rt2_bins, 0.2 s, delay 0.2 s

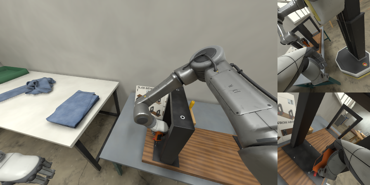R 434 -135 872, 2 0 -100, -6 -100 0, 36, tips 14 24 134, 25 75 135, 7 77 135, -12 67 130. L 228 362 950, 0 0 -100, -6 100 0, 22, tips 15 -32 134, 26 -70 135, 7 -69 135, -11 -44 71. Base. Head -2 37. Camera 139 0 1421, 79 -3 -61, -4 -100 0

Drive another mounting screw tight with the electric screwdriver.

0 128 128 127 128 128 128 204 128 128 128 128 128 128 128 128 128 128 128 128 128 128 128 128 128 128 201 128 128 128 128 128 128 128 128 128 128 128 128 128 128 128 128 128
